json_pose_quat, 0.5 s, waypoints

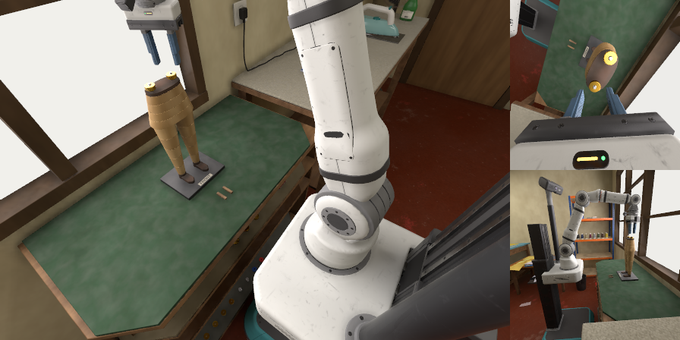R 589 -47 1171, 0 0 -100, 86 52 0, 42. Base. Camera 48 319 1443, 40 -53 -75, -81 -58 -2
{"arm": {"position": [0.589, -0.047, 1.171], "rotation": [0.001, -0.492, -0.871, -0.001], "gripper": 0.042}, "base": [0.000, 0.000, 0.000]}

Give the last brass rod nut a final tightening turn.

{"arm": {"position": [0.589, -0.047, 1.137], "rotation": [0.001, -0.492, -0.870, -0.001]}}
